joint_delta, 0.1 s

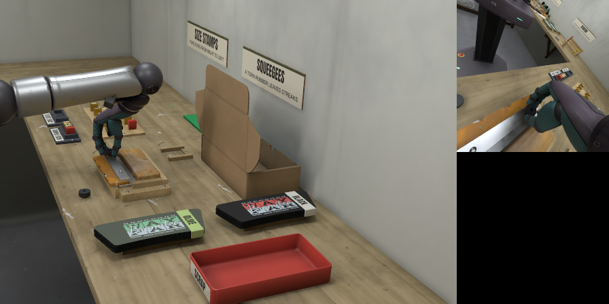R joints 29 84 88 54 -49 107 -110, 584 38 65, -1 1 -100, -78 62 1, 19, tips 15 29 125, 24 63 126, 6 64 125, -10 43 56, -22 41 51. Torso joints 606. Base. Camera 685 -1385 631, 14 92 -37, 99 -13 4

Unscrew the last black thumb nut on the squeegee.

R501500500501501498504485t500509498i499495499m500497499r500499500l501500501 B500500500
